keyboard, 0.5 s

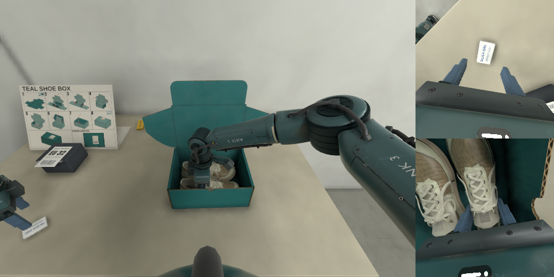R -19 511 364, -1 100 0, 2 0 -100, 48. L -539 486 245, 1 100 1, -68 0 73, 72. Base. Head 0 39. Camera 560, 0 63 78, 100 0 0

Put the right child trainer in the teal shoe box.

R> x9 L> a8 f2 s3 q1
